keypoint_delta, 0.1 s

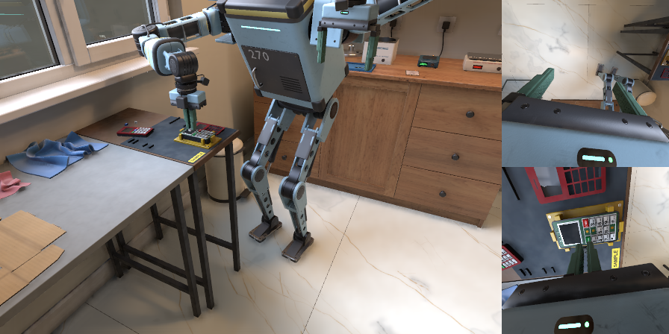R -216 460 1038, 0 100 0, 92 0 -40, 8. L 214 195 790, 0 100 0, -76 0 65, 110. Base. Camera 1288, -1 52 85, 100 3 0

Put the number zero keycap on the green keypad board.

R545502500507500498497500499 L500499500500501501500501501 B500500500
